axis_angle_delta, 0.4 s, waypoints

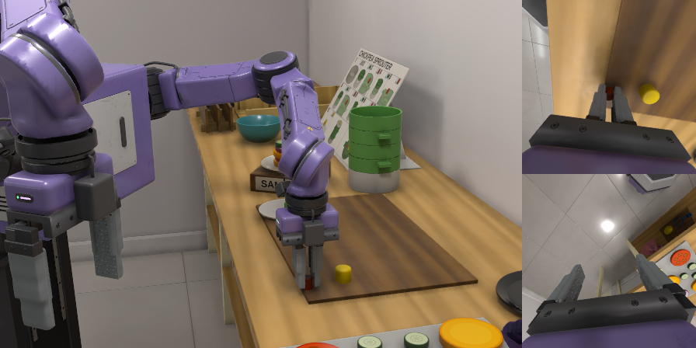R 468 -502 249, 0 0 -100, 0 100 0, 94. L 517 6 27, 0 0 -100, 81 59 0, 15. Base. Camera 867 -954 543, -39 87 -31, 92 40 -3

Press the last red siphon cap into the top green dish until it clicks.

right position: 0.0 0.1 -0.1
left position: 0.1 2.2 4.0; gripper: 0.0
base: 0.0 0.0 0.0
